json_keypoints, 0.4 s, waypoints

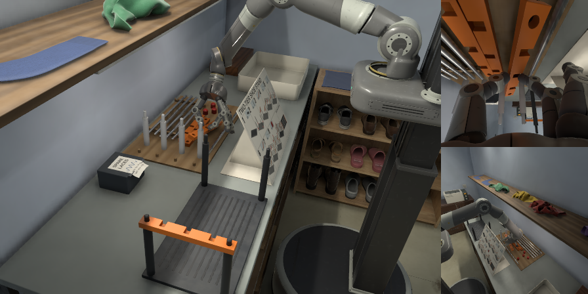R 672 9 71, 1 56 -83, -100 6 3, 15, tips 0 -21 175, 30 102 173, 0 17 177, -30 101 174. Base. Camera 262 1267 820, 22 -81 -54, -95 -30 5
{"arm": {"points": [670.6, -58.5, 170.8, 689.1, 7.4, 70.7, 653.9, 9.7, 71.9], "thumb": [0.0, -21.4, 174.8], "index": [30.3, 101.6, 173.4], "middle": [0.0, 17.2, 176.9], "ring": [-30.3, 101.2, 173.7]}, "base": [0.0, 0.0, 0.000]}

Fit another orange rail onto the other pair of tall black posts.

{"arm": {"points": [671.2, -73.1, 176.8, 681.8, -6.6, 76.9, 661.9, -5.4, 77.6], "thumb": [0.0, -11.5, 171.1], "index": [30.3, 97.6, 175.4], "middle": [0.0, 1.4, 169.9], "ring": [-30.3, 95.8, 176.3]}, "base": [-0.1, 0.0, 0.000]}
